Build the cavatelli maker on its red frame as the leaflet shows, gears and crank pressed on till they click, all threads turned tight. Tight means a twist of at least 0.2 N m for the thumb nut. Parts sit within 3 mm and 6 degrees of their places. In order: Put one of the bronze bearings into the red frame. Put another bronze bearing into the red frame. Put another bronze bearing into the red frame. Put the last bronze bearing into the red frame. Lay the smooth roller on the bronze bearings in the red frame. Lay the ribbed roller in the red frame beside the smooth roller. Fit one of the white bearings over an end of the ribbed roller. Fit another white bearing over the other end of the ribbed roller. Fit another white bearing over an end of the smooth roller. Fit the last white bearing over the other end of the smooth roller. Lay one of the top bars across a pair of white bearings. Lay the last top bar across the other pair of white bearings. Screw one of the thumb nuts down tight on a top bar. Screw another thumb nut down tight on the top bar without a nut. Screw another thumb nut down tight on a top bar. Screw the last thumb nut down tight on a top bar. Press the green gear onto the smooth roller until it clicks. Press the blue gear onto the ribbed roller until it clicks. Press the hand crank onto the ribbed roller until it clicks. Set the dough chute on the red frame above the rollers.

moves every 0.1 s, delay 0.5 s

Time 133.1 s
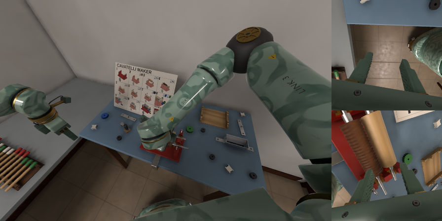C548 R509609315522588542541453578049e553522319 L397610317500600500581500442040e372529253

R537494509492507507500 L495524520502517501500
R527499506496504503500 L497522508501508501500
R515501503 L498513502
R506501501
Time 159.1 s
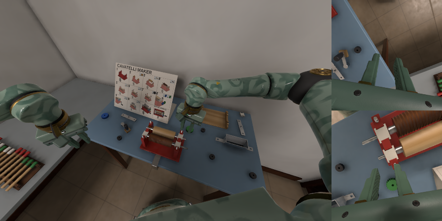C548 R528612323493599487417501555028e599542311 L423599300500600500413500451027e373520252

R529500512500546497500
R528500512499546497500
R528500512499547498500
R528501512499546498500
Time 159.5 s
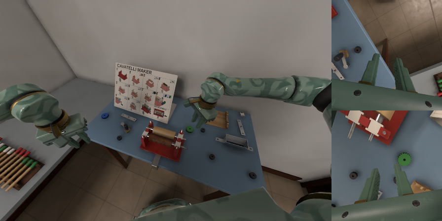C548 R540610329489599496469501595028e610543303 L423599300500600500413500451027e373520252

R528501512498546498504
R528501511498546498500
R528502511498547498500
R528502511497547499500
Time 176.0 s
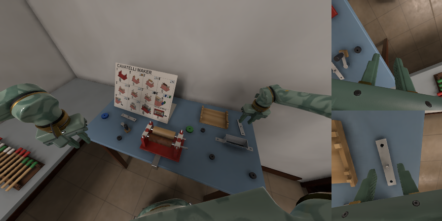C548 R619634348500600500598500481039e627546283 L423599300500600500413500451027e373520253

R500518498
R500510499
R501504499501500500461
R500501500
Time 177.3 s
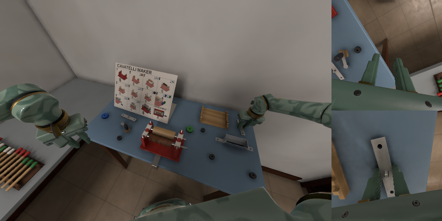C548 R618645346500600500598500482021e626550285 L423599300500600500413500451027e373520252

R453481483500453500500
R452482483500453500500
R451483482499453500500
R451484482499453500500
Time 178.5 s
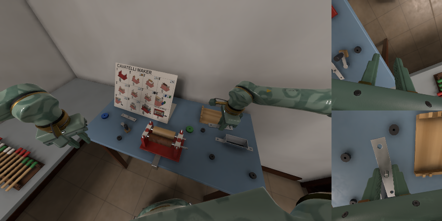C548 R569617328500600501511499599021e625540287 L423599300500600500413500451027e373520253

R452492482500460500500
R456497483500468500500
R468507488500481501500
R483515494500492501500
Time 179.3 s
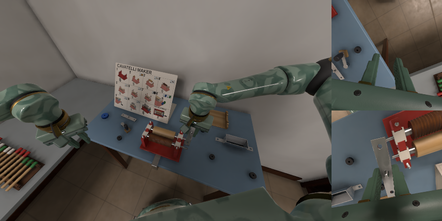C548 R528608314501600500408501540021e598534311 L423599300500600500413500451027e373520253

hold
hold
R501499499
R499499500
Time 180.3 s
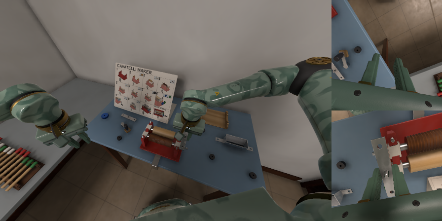C548 R524613312500600500405500533021e593536314 L423599300500600500413500451027e373520253

R495499501
R495499501
R496501501
R498503501
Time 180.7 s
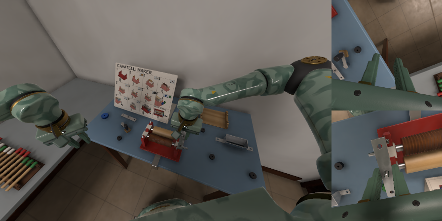C548 R521612313500600499405501533021e591536315 L423599300500600500413500451027e373520252

R500505500500500499500
R501505500
R500505500
R500505500
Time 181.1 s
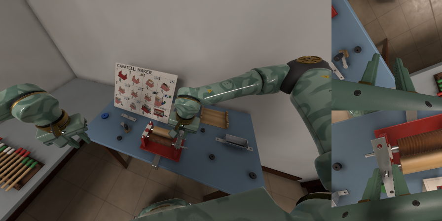C548 R519612314500600498405501532021e589536316 L423599300500600500413500451027e373520252

R500506499
R500506499
R500505500
R500505500
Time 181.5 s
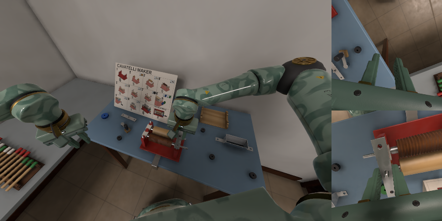C548 R519614314501600498405502533021e588537316 L423599300500600500413500451027e373520252

R501505499
R501505499
R500505500
R500505500
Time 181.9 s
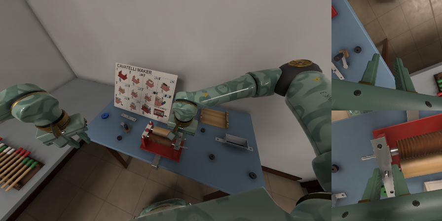C548 R519617314501600498405502532021e587539316 L423599300500600500413500451027e373520252

R500505499
hold
hold
R500500500
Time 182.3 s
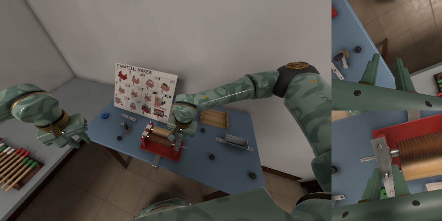C548 R519619314501600498405502532021e587540316 L423599300500600500413500451027e373520252

hold
hold
hold
hold
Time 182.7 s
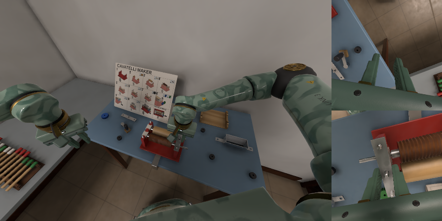C548 R519621314501600498405502532021e587541316 L423599300500600500413500451027e373520253

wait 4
R500500500500500500510
R500500500500500500508
hold
hold
R500495499
R500485499
R500477500
R500472500
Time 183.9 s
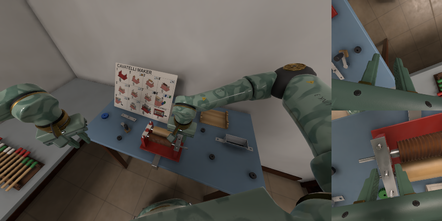C548 R519621314501600498405502533029e587541316 L423599300500600500413500451027e373520252

R500472500
R500477499
R500485499
R500493500
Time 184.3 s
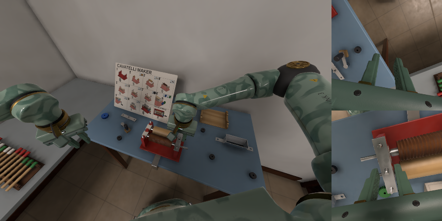C548 R519617314501600498405502532029e587540316 L423599300500600500413500451027e373520252

R500498500
hold
hold
hold
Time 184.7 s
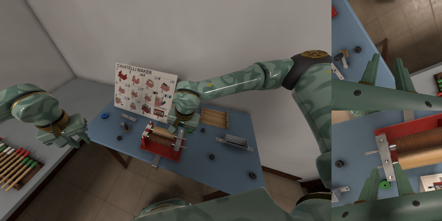C548 R519607314501600498405502533029e588533316 L423599300500600500413500451027e373520253

hold
R501500500
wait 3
B499502497
B498508485
B496517468
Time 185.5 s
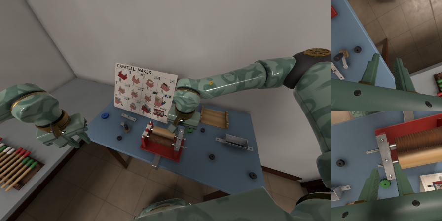C548 R519606314501600498405502533029e589532316 L423599300500600500413500451027e373520252

B494525451
B492531440
B491534434
B491535433
B492532439
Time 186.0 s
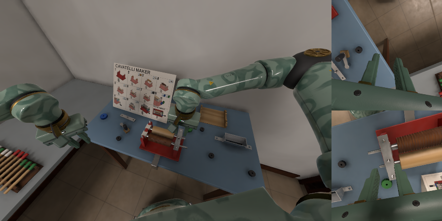C548 R519606314501600498405502533029e588532317 L423599300500600500413500451027e373520251

B494527450
B496518465
B498509483
hold
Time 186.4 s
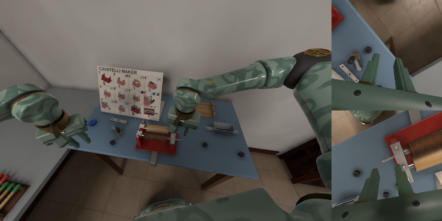C548 R519606314501600498405502533029e588532319 L423599300500600500413500451027e373520250

hold
hold
hold
L497507513500495500500
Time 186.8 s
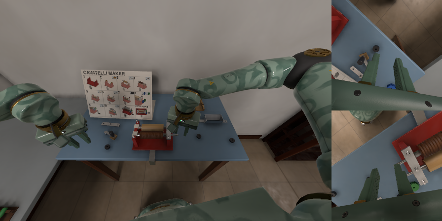C548 R519606314502600498405502533029e589532317 L423599300500600500413500451027e373520252

L494515529500490500504
L491522543500481500500
L489526550500473500505
L489529553500468500500
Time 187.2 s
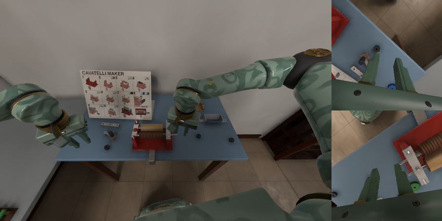C548 R519606314501600498405502533029e589532316 L423599300500600500413500451027e373520252

L489529554501467500500
L489530554501468500500
L488530552501469500500
L490531547501471501500
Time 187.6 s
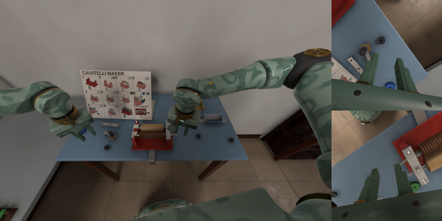C548 R519606314502600498405502533029e589532316 L420606313500600499424499435037e376523260

L492530538501476501500
L495528524501485501500
L497524510502494500500
L499514503502498500500
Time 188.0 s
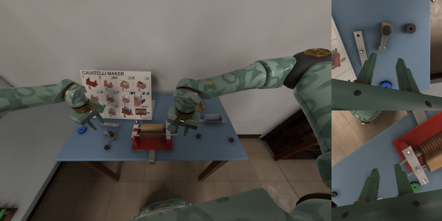C548 R519606314502600498405502533029e589532316 L416619336500600499462499408036e386533274

L499505500
hold
hold
L504513505500502500500
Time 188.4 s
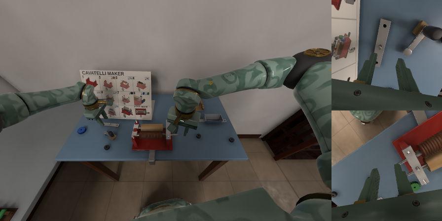C548 R519606314501600498405502533029e589532315 L414631349500600499489499401036e399545285

L507525509500503500500
L507526506
L502518502
L500510500
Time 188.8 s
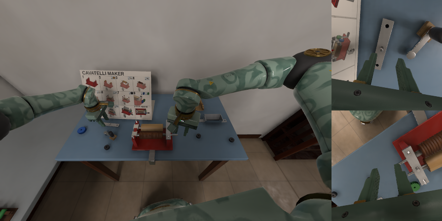C548 R519606314501600498405502533029e589532316 L414634350500600500490500400036e400548285

L500504500500500500463
hold
hold
L500500499
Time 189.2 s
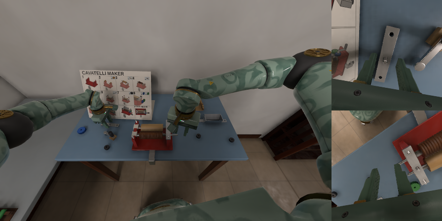C548 R519606314501600498405502533029e589532315 L416642352500600499488500401036e406554287

L500498499
L501486499501502501500
L505472497501506501500
L518464490500518500500
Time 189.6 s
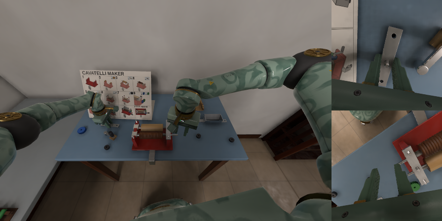C548 R519606314501600498405502533029e589532316 L416644352500600499488499401021e408557288

L530463482499530499500
L537465478499538500500
L541466477499541500500
L542468476499542500500
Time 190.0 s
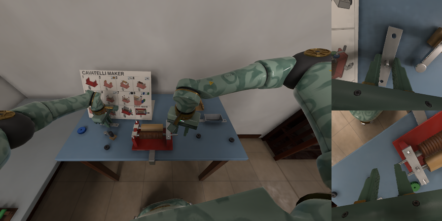C548 R519606314501600498405502533029e589532315 L416641352499600501486501401021e407555287

L542469475500542500500
L542471475500542500500
L542472475499541499500
L539478477499535500500
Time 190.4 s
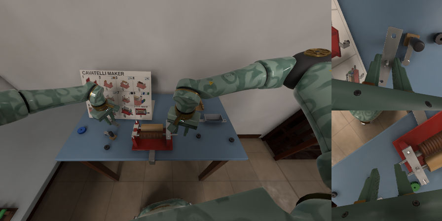C548 R519606314501600498405502533029e589532316 L428626345499600501444500417021e399542285

L535485480499528500500
L523500487499517500500
L511511493500508499500
L503512497
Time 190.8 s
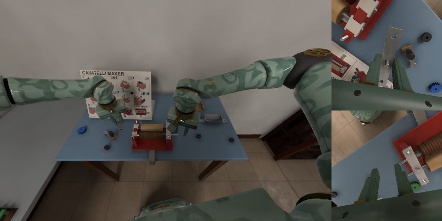C548 R519606314501600498405502533029e589532316 L445613334499600501407500464021e399531285

hold
hold
hold
L501499500
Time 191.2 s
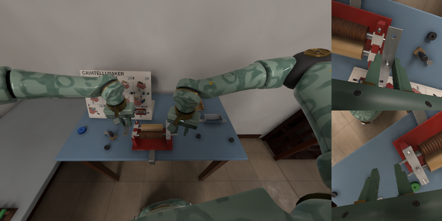C548 R519606314501600498405502533029e589532316 L457610327499600500400499498021e403526287

L503499501
L505499501499501501500
L506499501
L506498501
